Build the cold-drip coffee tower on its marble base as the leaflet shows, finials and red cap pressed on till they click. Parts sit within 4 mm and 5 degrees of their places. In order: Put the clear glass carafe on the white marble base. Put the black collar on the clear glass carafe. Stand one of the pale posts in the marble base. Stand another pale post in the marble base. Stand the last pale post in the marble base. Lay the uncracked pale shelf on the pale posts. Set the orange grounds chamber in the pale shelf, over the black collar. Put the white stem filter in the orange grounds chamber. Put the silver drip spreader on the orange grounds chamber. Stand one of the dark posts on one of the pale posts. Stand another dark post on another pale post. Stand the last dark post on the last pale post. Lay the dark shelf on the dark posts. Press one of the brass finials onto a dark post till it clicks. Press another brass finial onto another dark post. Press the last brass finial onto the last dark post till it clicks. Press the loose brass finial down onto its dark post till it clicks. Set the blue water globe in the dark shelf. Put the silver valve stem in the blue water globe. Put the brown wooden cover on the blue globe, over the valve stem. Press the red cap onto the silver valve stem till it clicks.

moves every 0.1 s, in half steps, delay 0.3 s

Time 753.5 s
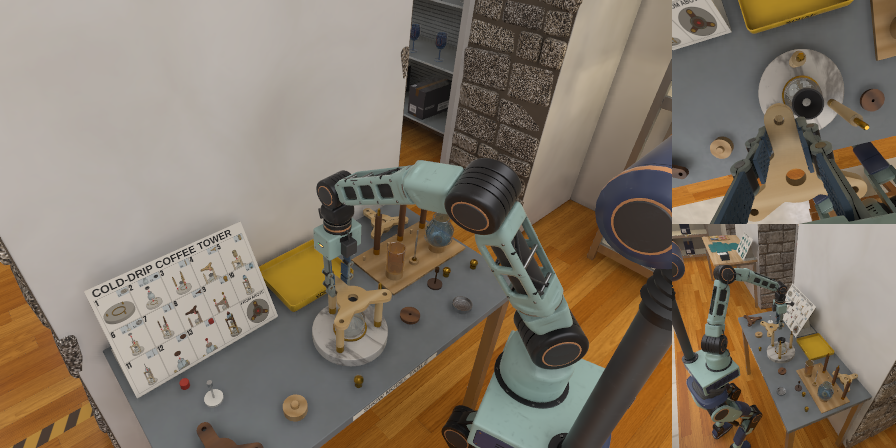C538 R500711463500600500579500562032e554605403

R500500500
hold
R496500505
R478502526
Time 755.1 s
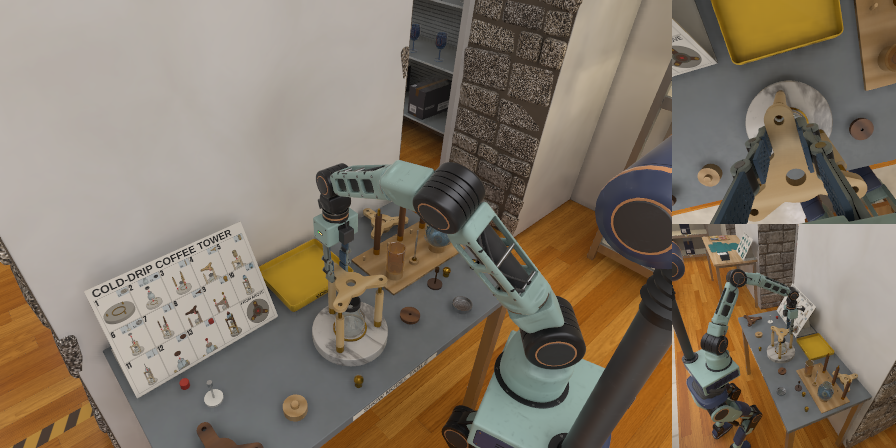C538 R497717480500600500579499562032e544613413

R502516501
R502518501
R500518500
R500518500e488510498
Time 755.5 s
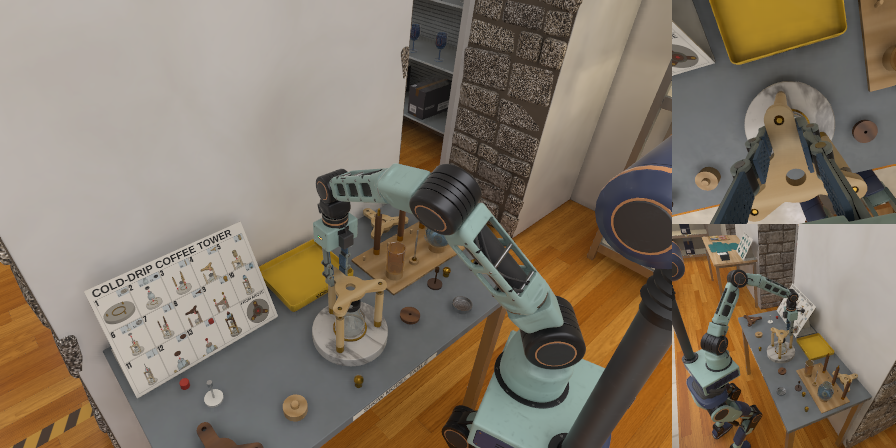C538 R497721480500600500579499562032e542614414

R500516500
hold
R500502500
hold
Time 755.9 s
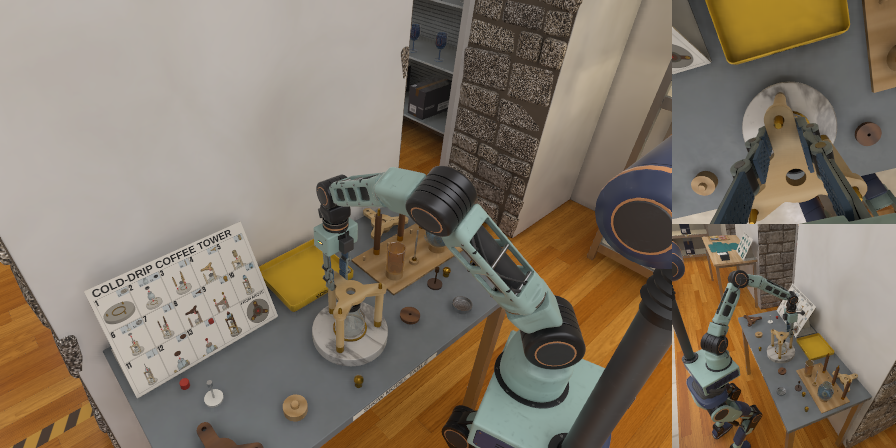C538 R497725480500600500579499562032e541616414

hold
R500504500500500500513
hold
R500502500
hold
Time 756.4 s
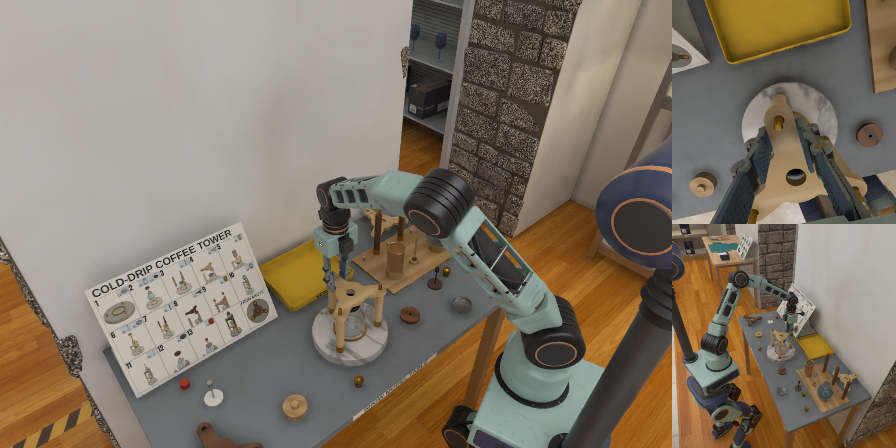C538 R497726480500600500579499562032e540616414

hold
hold
R500468500
R503438503500500500504
R517422514
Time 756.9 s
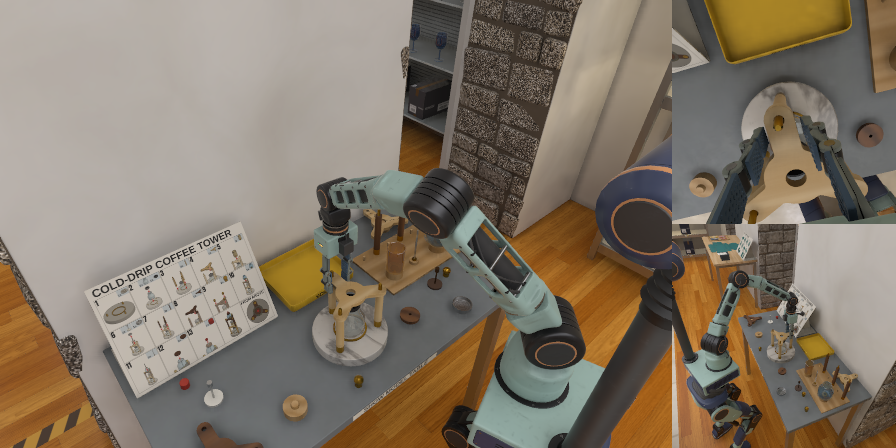C538 R497726480501600500578499562046e540616414

R534432528500498500514
R556454549500496500500
R571482561498496499515
R576506568498496499500
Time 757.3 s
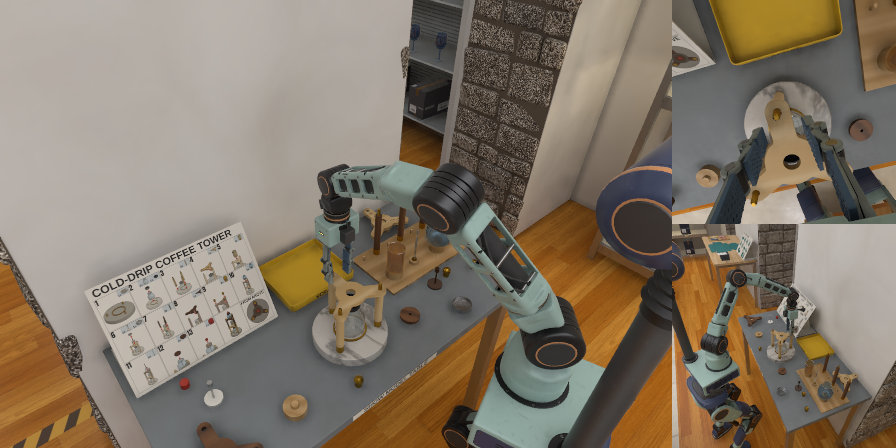C538 R499716481500600501578499562049e544613413

R574518571500496500515e505508541
R572528573500496500500e499514546
R569534573500496500514e499520554
R565536572500496500500e501522555
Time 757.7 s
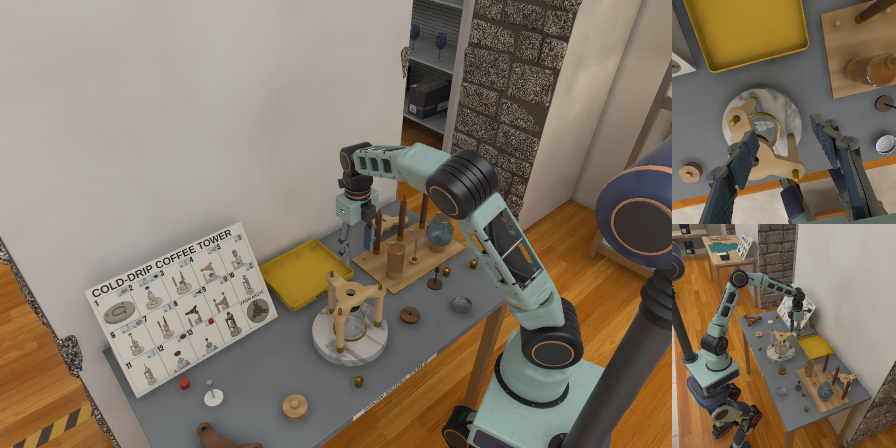C538 R513710493500600500577500564070e550610420

R565536572500496500505e503526557
R564538573500496500500
R561536571502496501500
R551528558502496501500
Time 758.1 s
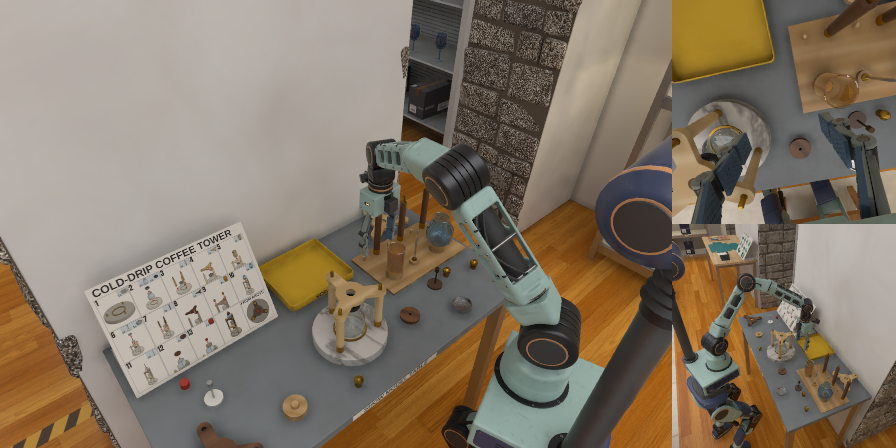C538 R528717509500600500575500567090e550614431

R538520542
R518510522
R506504508
hold
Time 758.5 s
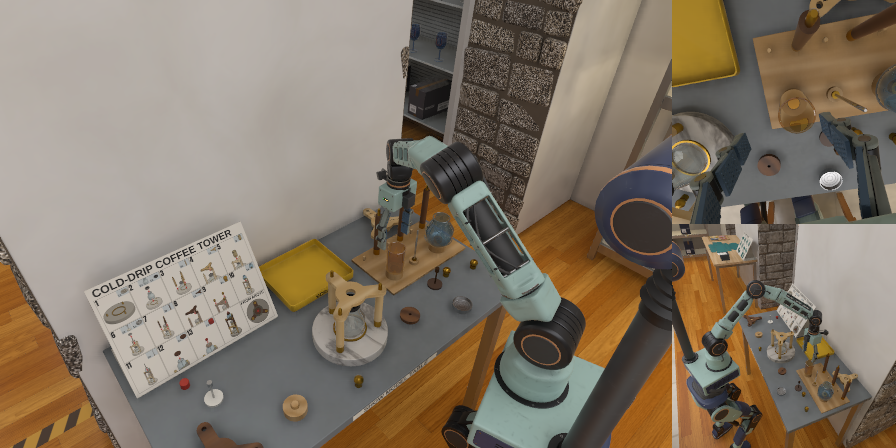C538 R541724524500600499572501569091e552620444

hold
hold
hold
R500520500501500498489
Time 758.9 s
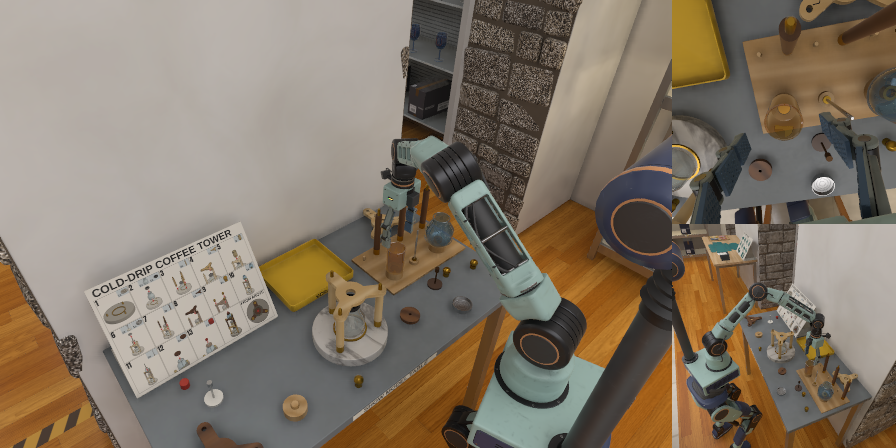C538 R543726527500600500572501569091e553622447

R500540500
R498552499
R501554498
R500548500
R500538500
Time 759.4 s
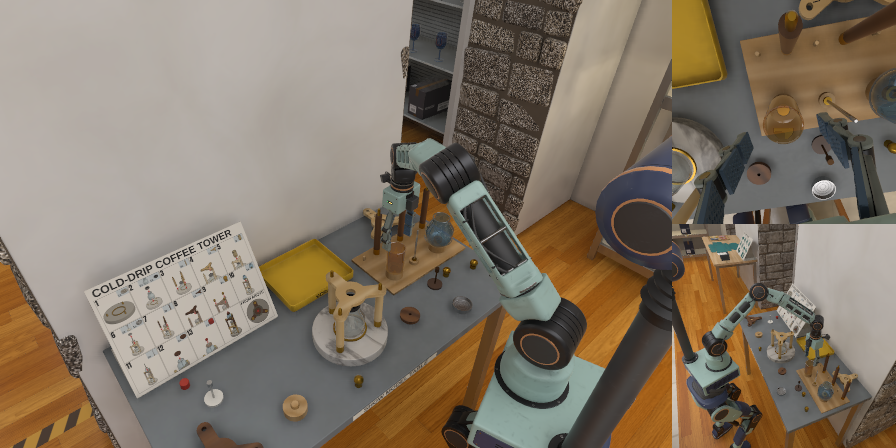C538 R543730527500600500572500569081e552623447

R500520500
hold
hold
R498500499500500500467
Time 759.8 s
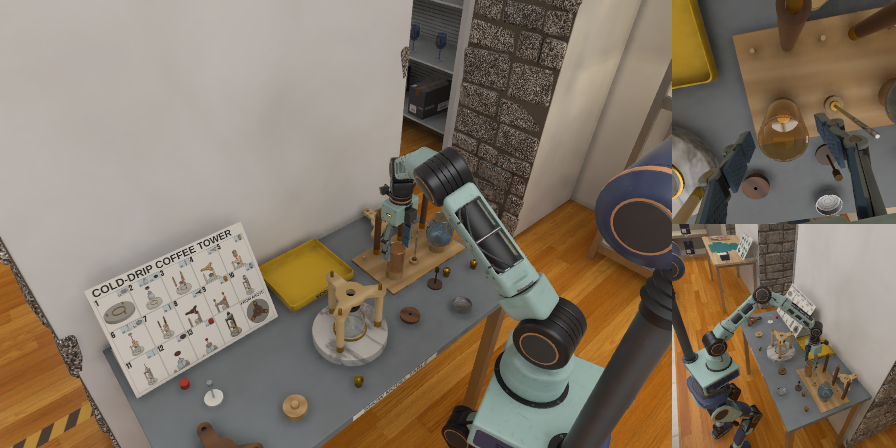C538 R543740527500600500572500569080e550627450

hold
R500500500
hold
hold
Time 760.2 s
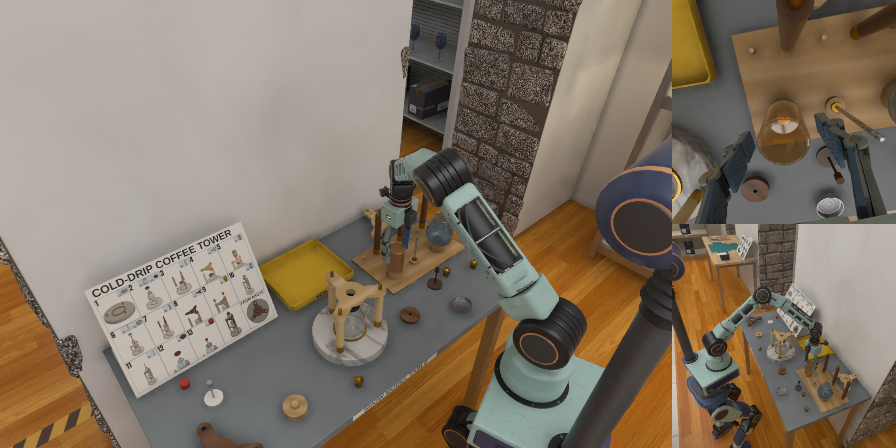C538 R543741527500600500572500569078e550627451

hold
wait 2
R500478500e498494493
R500456497e503482484
R490432487500498500500e507468469
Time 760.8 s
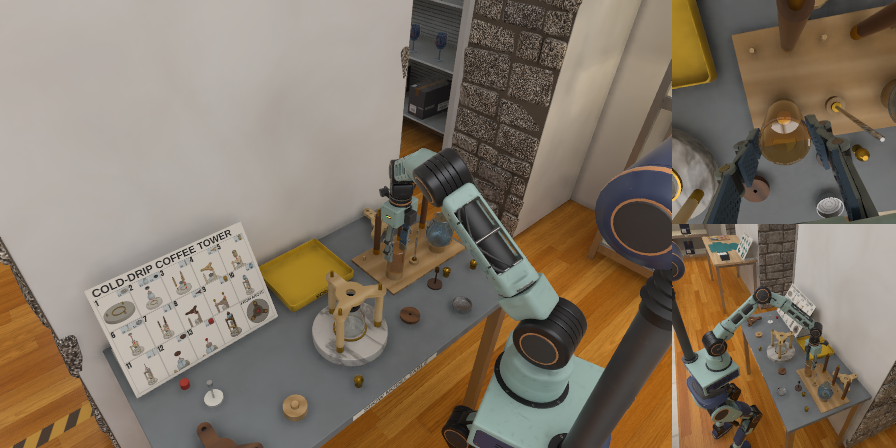C538 R543741527500600500572500569057e550627451

R482420472e510460456
R468420450500496500500e507454444
R461430437500494500500e508454437
R455438429499492502500e509458435
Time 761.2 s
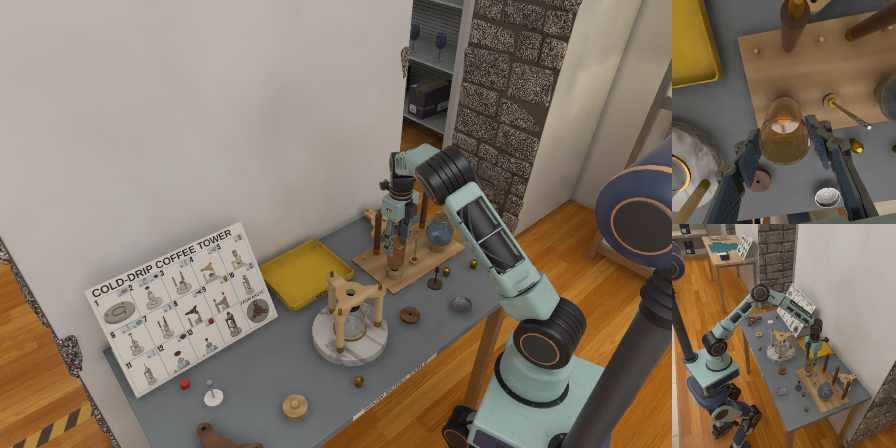C538 R543733526500600500572500569057e551624447

R453440428497492500500e514462436
R453440425498492499500
R453442425498494499500
R452444426498494499500
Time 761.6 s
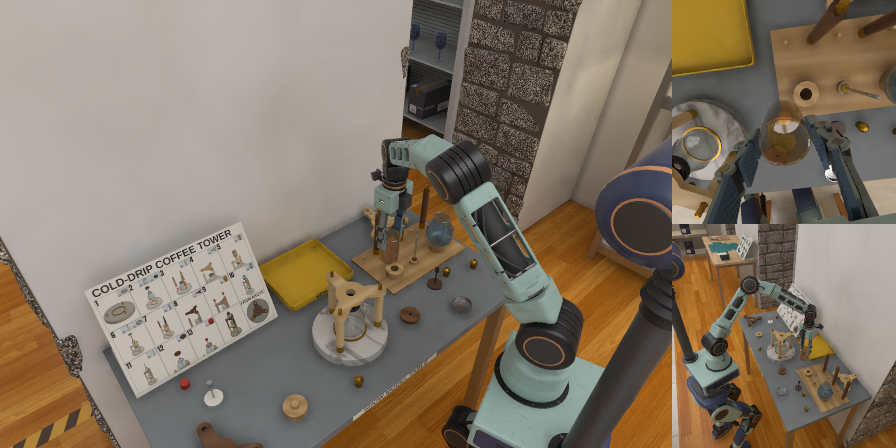C538 R535717513500600501569500572057e553613433

R452446424498492499500
R451448424499492502500
R451450424499494502500
R446462424
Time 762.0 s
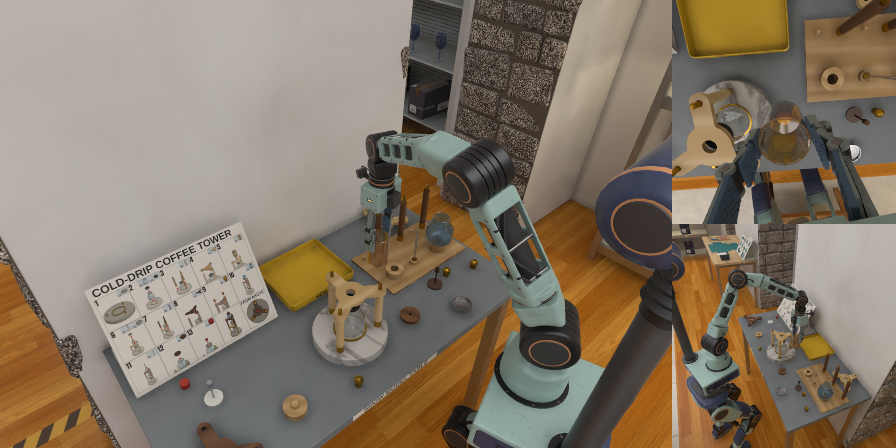C538 R524704497500600501565499576057e557606420

R445480426498496499500
R453492435498494499500
R468500450e498498480
R485502474499498502500e497498487
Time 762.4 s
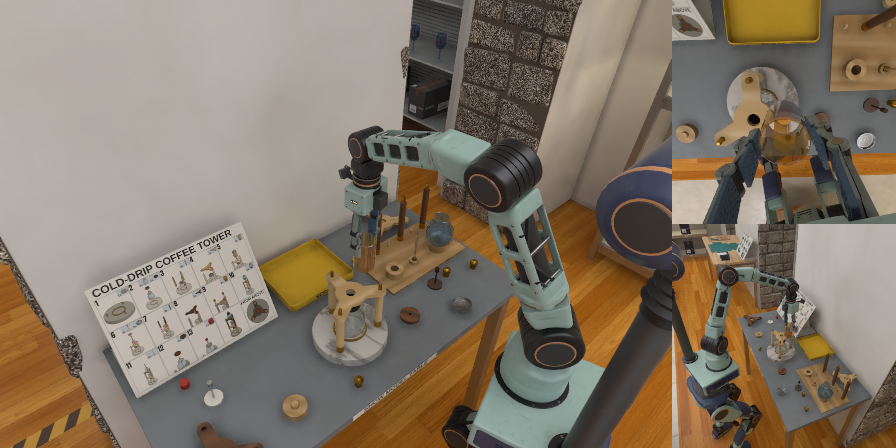C538 R513694480500600501562500579057e563601411

R495500491
hold
hold
R500514500
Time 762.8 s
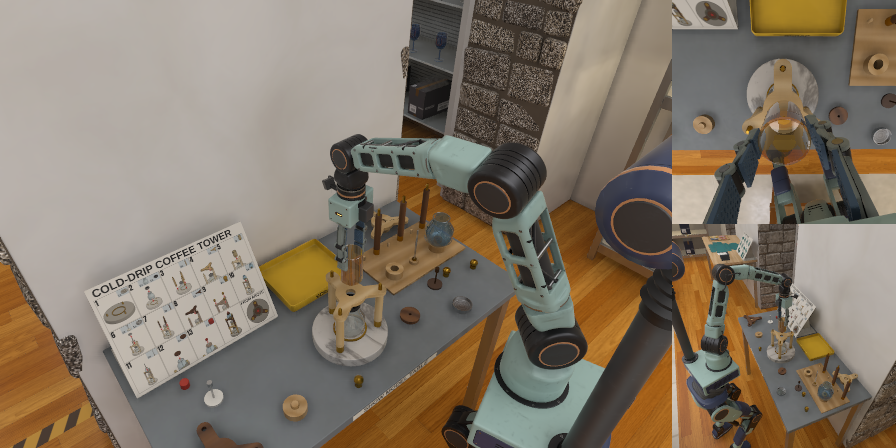C538 R506694469500600500560499580057e563601407

R500530500
R502534501
R502528501
R500520500
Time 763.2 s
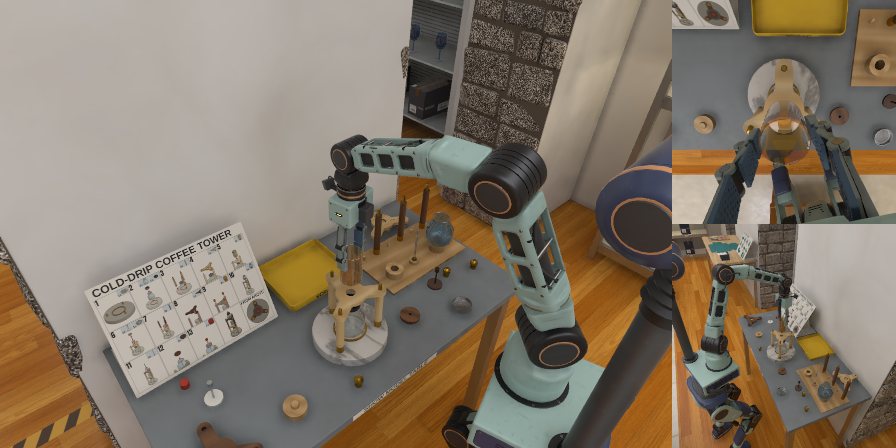C538 R506694469500600500559500580057e563601407

R500516500
R500514500
R500514500
R500516500
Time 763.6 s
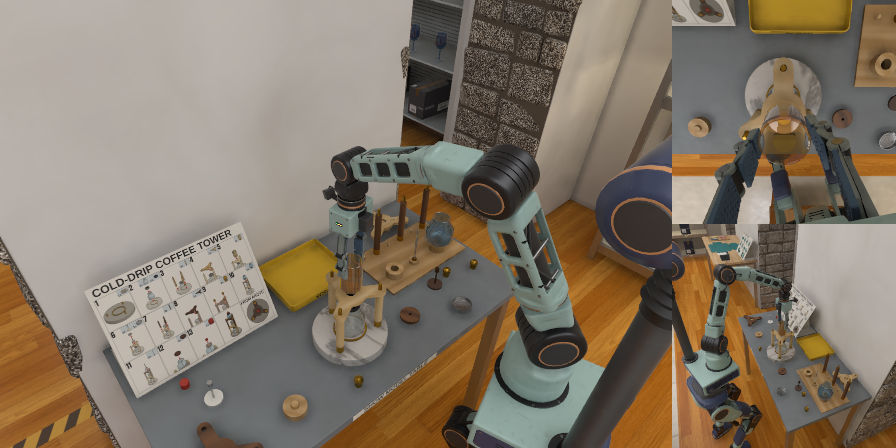C538 R506701469500600500559500580057e561602407

R500516500
R500516500
R500514500
R500508500
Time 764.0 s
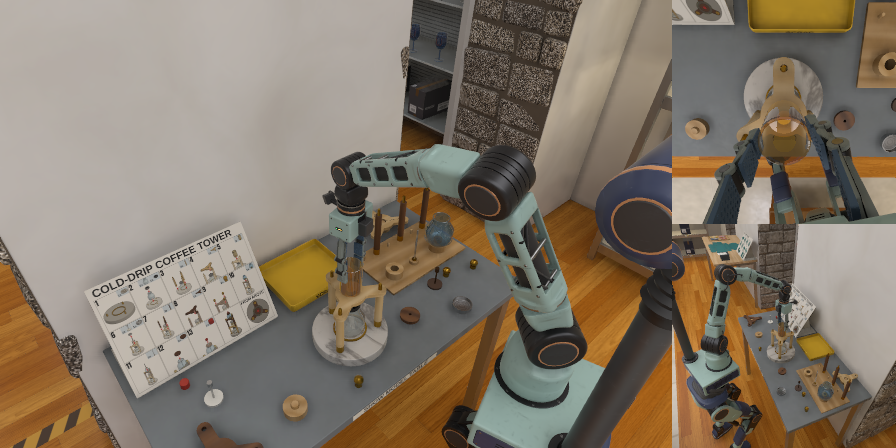C538 R506704469500600500559500580057e560602407

hold
hold
R500506500500500500513
hold
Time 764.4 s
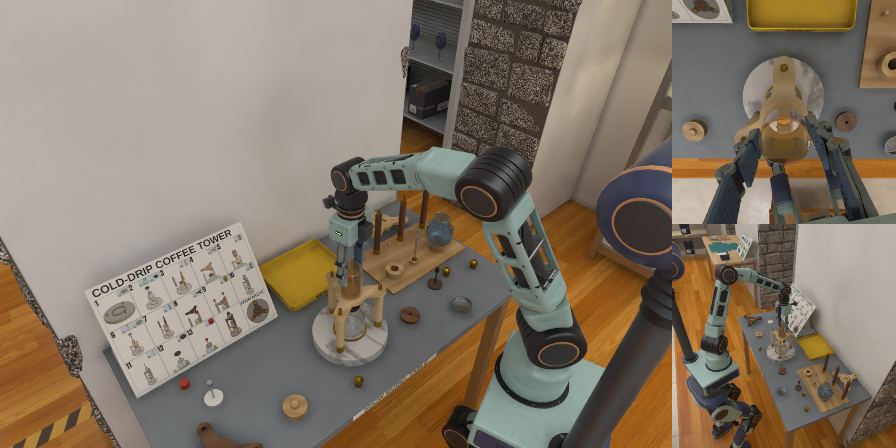C538 R506707469500600500559500580057e558603408

hold
hold
hold
hold
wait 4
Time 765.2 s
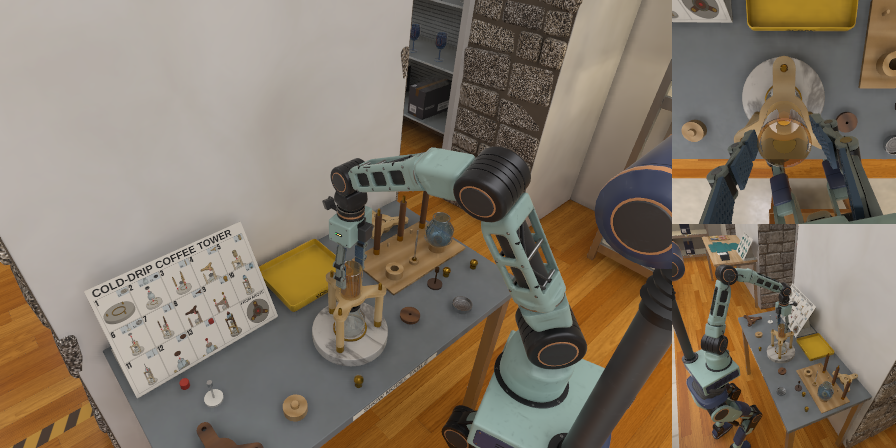C538 R506708469500600500559500580070e558603408

R500466500
R494436498500500500497
R470434483502496501500
R440452466502490501494
R417476453502486501500
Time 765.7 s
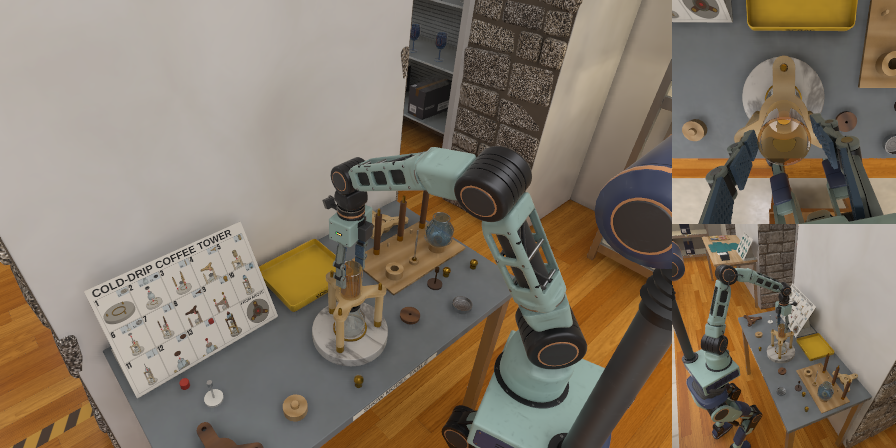C538 R506705469500600500559500580070e559602408

R407496446502486504497e458520481
R404514447502486504500
R409526450502486504496
R410538455502484504500
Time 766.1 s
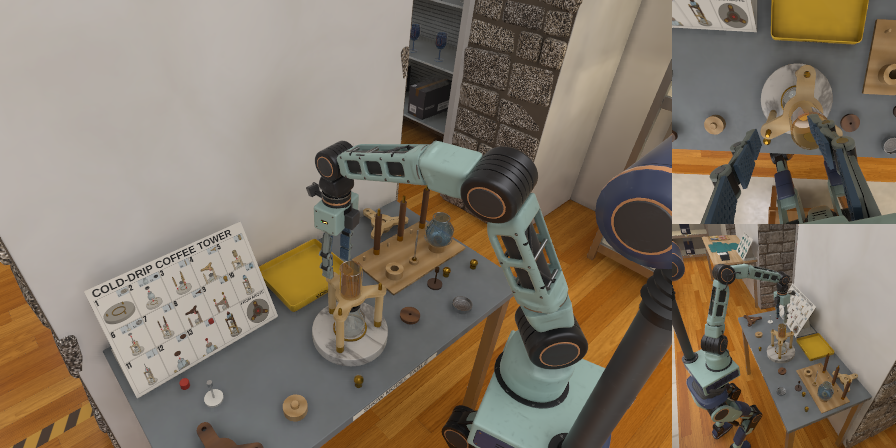C538 R495694463499600501554500584064e559602405

R410546455501484506497
R413552457502484507500
R418556461502486507497
R419558459501486506500
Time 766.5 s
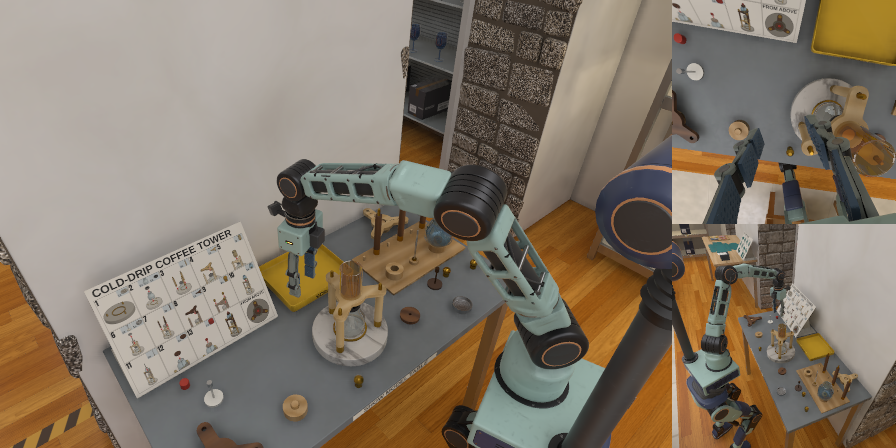C538 R475699452496600502545499589057e548609402

R421560458501486506497
R421558458502486507500
R419558457502486507500e451560488
R420560455501486506500
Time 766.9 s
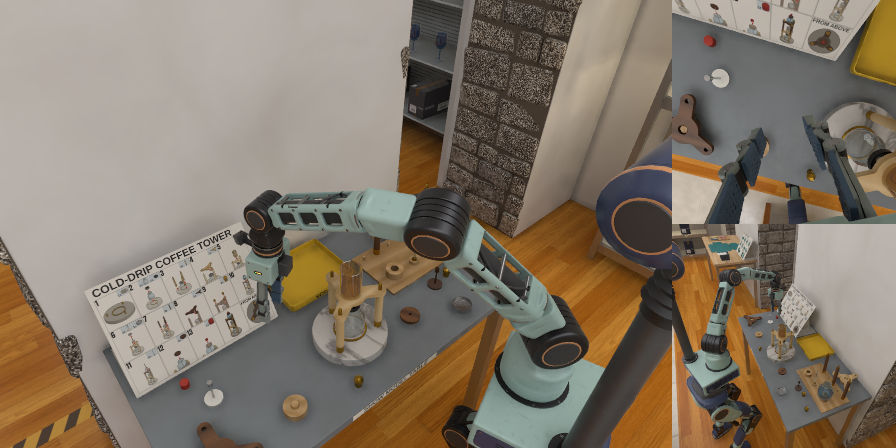C538 R456711442493600503534500594052e536619401

R422560454501484506500
R423556455501484506500
R428554456501486506500
R440546463501488506500
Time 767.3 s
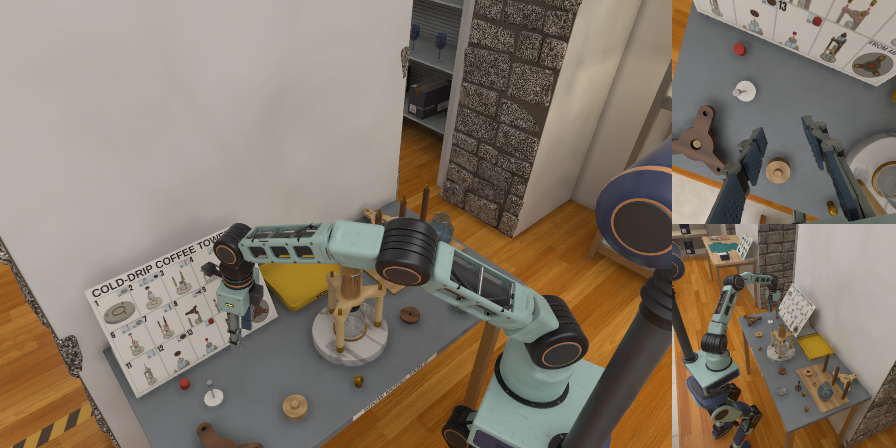C538 R439724432490599503524500597049e525632399

R456532474501492506500
R478516489
R493506496
hold
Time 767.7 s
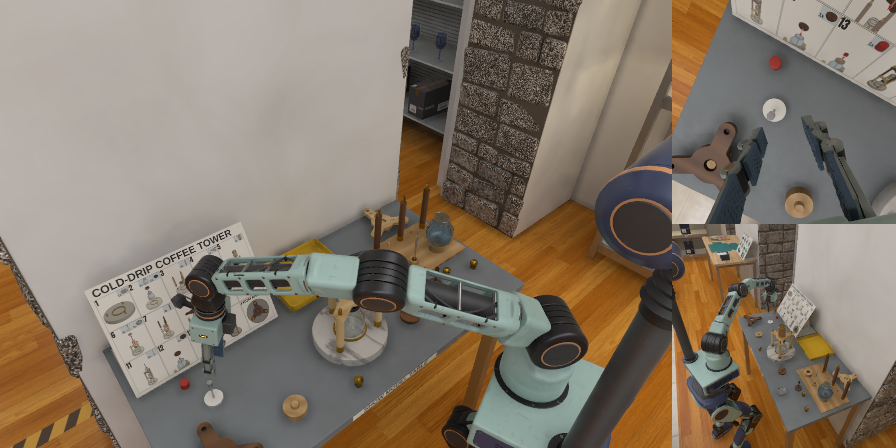C538 R424736423487599502514500599049e516649400

hold
R497522495499500502486
R495542491
R496552492
